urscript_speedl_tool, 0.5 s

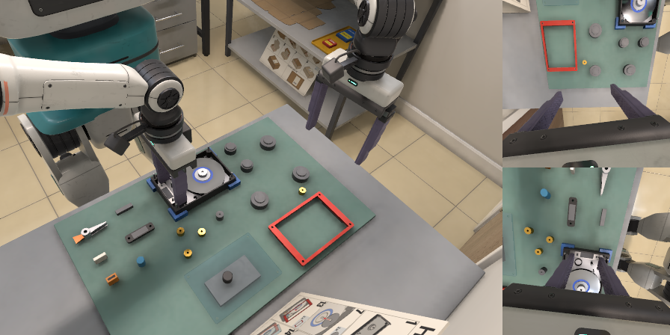R -110 601 416, 0 100 0, -62 0 78, 55. L 211 497 479, 0 100 0, -71 0 70, 112. Base. Camera 634, 7 78 62, 100 -9 0

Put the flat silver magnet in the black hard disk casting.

speedl(in_tool([0.000, 0.000, 0.003, 0.00, 0.00, 0.00]), a=5) # right
rq_move(115) # right
speedl(in_tool([0.000, 0.000, 0.000, 0.00, 0.00, 0.00]), a=5) # left
rq_move(33) # left
set_base([0.000, 0.000, 0.000])
